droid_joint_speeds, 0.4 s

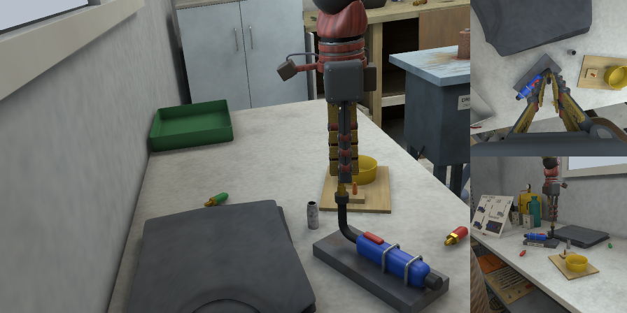R joints 6 29 26 78 0 48 -150, 682 -63 946, 0 0 -100, -58 -81 0, 16. Torso joints 250. Camera 1091 444 1264, -37 -84 -40, -89 45 -12

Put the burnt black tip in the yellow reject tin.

[-0.01, 0.02, 0.00, -0.03, 0.00, 0.01, 1.89, 0.88, 0.000]
